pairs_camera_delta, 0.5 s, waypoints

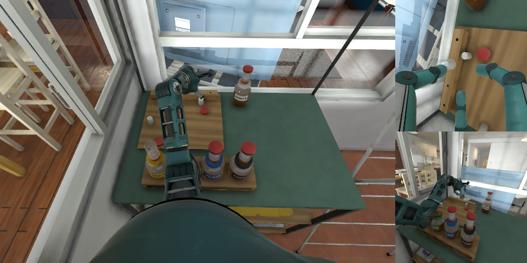R -15 -182 800, 22 3 97, -31 95 4, 55, tips 0 -36 152, 31 18 152, -31 18 152. Base. Head -8 55. Camera 729, 0 -57 -82

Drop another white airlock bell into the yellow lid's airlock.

position x=+25 y=+6 z=+105 rotation rx=+0.0 ry=-0.7 rz=-0.6 thumb thumb_x=+0 thumb_y=+0 thumb_z=+0 index index_x=+0 index_y=+0 index_z=+0 middle middle_x=+0 middle_y=+0 middle_z=+0 | base forward=+0 left=+0 turn_left=+0.0 | head pan=+0.2 tilt=+0.0
